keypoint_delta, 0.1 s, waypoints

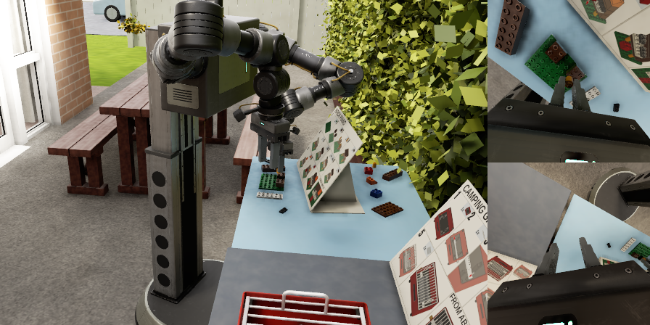R 78 486 1132, 0 100 0, -54 0 84, 41. L 154 728 1626, 0 100 0, 48 0 -88, 15. Base. Camera 804, 1 40 92, 100 -3 0

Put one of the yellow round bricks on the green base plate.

R500500500499500501499500501 L474501484491500512508500488 B500500500
